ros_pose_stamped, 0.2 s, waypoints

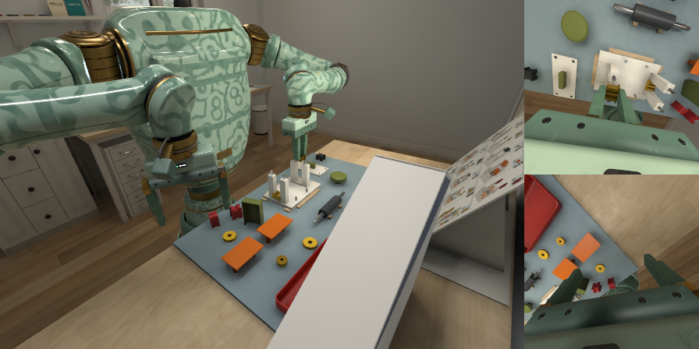R 350 -241 171, 1 1 -100, -50 -87 -1, 110. L 320 154 127, 1 0 -100, 0 -100 0, 21. Base. Camera 712 -423 450, -61 63 -49, 74 67 -7
right_pose: {position: {x: 0.3505, y: -0.2410, z: 0.1714}, orientation: {x: -0.966, y: 0.259, z: -0.002, w: 0.006}}
right_gripper: {position: 0.1100}
left_pose: {position: {x: 0.3203, y: 0.1541, z: 0.1271}, orientation: {x: -1.000, y: -0.001, z: -0.003, w: 0.000}}
left_gripper: {position: 0.0215}
base: {forward: 0.0000, left: 0.0000, turn_left: 0.000}

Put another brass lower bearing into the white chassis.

right_pose: {position: {x: 0.3505, y: -0.2410, z: 0.1713}, orientation: {x: -0.966, y: 0.259, z: -0.002, w: 0.006}}
left_pose: {position: {x: 0.3206, y: 0.1540, z: 0.1222}, orientation: {x: -1.000, y: -0.001, z: -0.003, w: 0.000}}
left_gripper: {position: 0.0005}
base: {forward: -0.0001, left: -0.0001, turn_left: 0.000}
